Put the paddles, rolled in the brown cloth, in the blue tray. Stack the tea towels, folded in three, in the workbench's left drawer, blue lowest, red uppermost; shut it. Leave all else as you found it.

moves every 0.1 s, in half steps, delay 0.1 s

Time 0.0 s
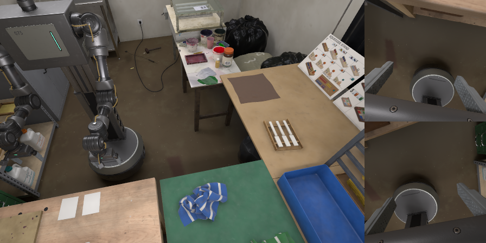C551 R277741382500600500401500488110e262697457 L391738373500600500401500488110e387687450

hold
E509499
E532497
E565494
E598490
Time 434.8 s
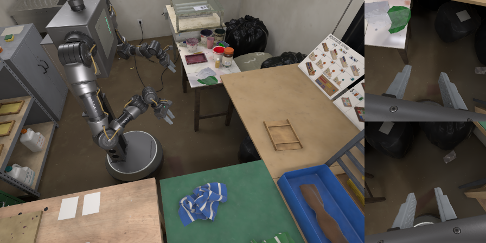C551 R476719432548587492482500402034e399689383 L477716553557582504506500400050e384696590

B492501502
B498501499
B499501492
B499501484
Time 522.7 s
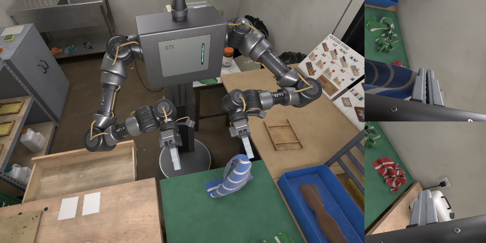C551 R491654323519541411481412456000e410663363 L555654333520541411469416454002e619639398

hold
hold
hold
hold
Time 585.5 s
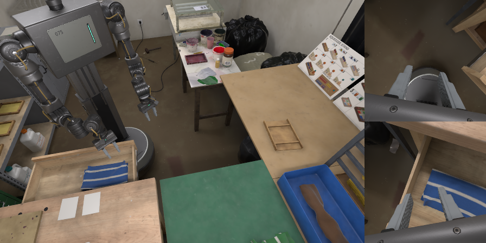C551 R402731386528592473429500429046e321699430 L445736457514598486429500430046e414700534

B500500583
B500500582
B500500579
B500500576
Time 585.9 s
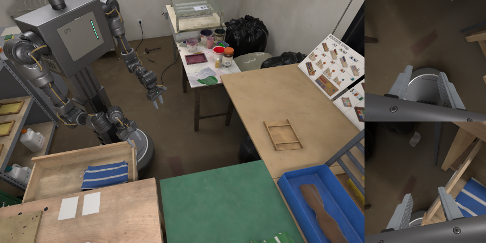C551 R430731405534592480449500414046e340699427 L454736484517598490449500414046e405700551

B500500574
B500500571
B500500565
R497500499 B500500560
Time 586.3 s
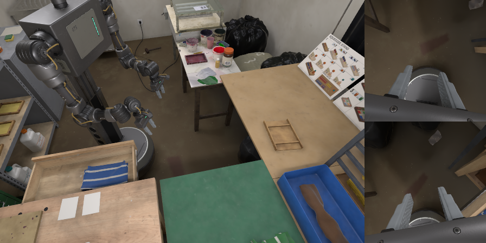C551 R450731427537592488469500405046e358699428 L456736509519598494469500405046e393700564

B500500553
B500500547
B500500541
B500500533
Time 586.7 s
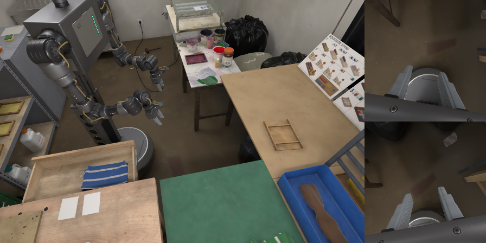C551 R460731444538592494484500401046e370699432 L454736526520598497484500401046e383700571

R500500498 B500500526
L500500498 B500500517
R498500498 B500500509
R498500498 B501500503
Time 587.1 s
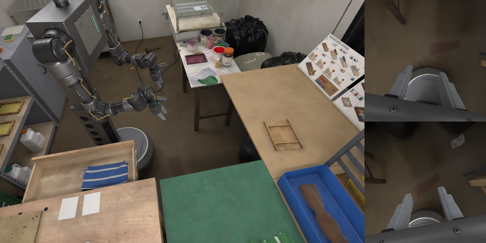C551 R464731452539592497491500400046e376699435 L452736534520598498491500400046e377700574

L500500498 B507500500
B515500499
L506502500 B524500499
B532500500
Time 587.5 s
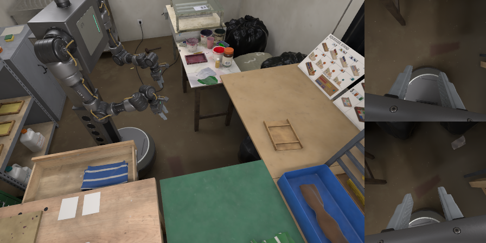C551 R468731452539592497491500400046e379699435 L456736534521598499491500400046e380700574

B540500500
B547500499
B553500499
B558500499
